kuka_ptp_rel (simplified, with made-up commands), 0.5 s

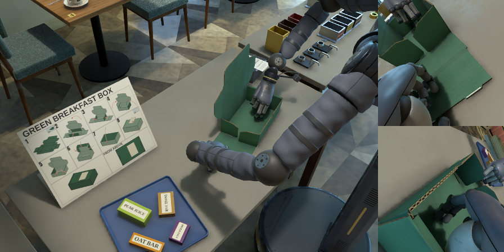R joints 63 30 -118 84 -63 17 90, 413 -52 19, 22 10 -97, -33 94 2, 45, tips 15 17 125, 24 76 125, 6 77 125, -9 40 66, -21 39 60. L joints 24 45 -51 66 106 -60 -103, 418 275 -2, 0 -10 -99, 2 99 -10, 26, tips 15 -19 106, 16 -76 107, 6 -43 75, -10 -40 66, -21 -39 59. Torso joints 840. Base. Camera 37 1020 1071, 39 -57 -72, -82 -57 0

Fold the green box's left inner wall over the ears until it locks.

R: GRIP(62.2)
R: SET_thumb({thumb_x 1.0, thumb_y -0.8, thumb_z -0.7})
L: PTP_REL {A1 0.04, A2 -0.76, A3 -0.48, A4 1.57, A5 -1.32, A6 1.16, A7 2.24}
L: GRIP(26.0)
L: SET_thumb({thumb_x 1.1, thumb_y 0.4, thumb_z 0.3})
